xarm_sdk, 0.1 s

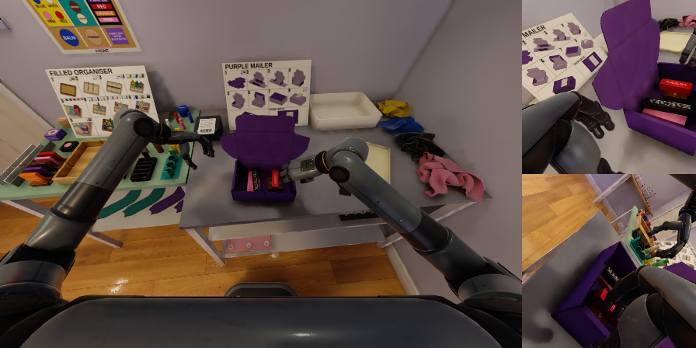R 479 -121 86, 33 0 -94, 2 100 1, 36, tips 16 20 124, 26 73 125, 6 73 125, -15 70 121. L 538 208 134, -21 -27 -94, -80 60 1, 57, tips 17 -10 123, 27 -83 124, 6 -84 125, -16 -83 121. Base. Head 0 53. Camera 123 -1 591, 61 0 -79, 0 -100 0
right.set_servo_cartesian([479.2, -121.3, 85.7, 179.4, 19.3, 178.4])
right.set_gripper_position(321)
right.move_thumb(16.5, 20.0, 123.7)
right.move_index(25.9, 72.8, 124.9)
right.move_middle(5.6, 72.7, 124.9)
right.move_ring(-14.6, 70.1, 121.3)
left.set_servo_cartesian([538.0, 207.9, 133.5, 179.6, -19.7, -126.9])
left.set_gripper_position(503)
left.move_thumb(17.0, -10.2, 123.4)
left.move_index(26.9, -83.4, 124.5)
left.move_middle(5.6, -83.6, 124.6)
left.move_ring(-15.8, -83.3, 121.2)
base.move(0.0, 0.0, 0.0)
head.move(0.0, 52.7)

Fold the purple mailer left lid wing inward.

right.set_servo_cartesian([484.0, -120.8, 69.1, 179.6, 19.1, 178.5])
right.set_gripper_position(293)
right.move_thumb(17.0, 25.1, 122.7)
right.move_index(25.9, 70.4, 124.3)
right.move_middle(5.6, 70.1, 124.4)
right.move_ring(-14.8, 70.1, 121.3)
left.set_servo_cartesian([539.3, 210.1, 133.1, 179.6, -19.8, -126.9])
left.set_gripper_position(501)
left.move_thumb(17.1, -10.3, 123.4)
left.move_index(27.4, -83.0, 124.5)
left.move_middle(5.6, -83.8, 124.7)
left.move_ring(-15.4, -83.5, 121.3)
